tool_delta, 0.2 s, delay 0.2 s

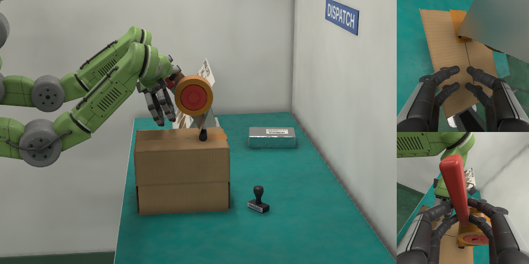R -109 382 1601, 13 37 92, 82 -56 11, 15, tips 18 -17 147, 18 14 145, -18 17 145, -18 -14 147. L -109 525 1657, 33 85 -41, -19 -36 -91, 12, tips 18 14 147, 18 -14 147, -18 -13 147, -18 13 147. Base. Camera 765, -1 32 95, 100 2 0

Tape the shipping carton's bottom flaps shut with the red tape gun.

R517462496498500497485t501533482i500466481m500462478r501538476 L503474514481499486494t500497500i500502500m500502500r500499499 B500500500
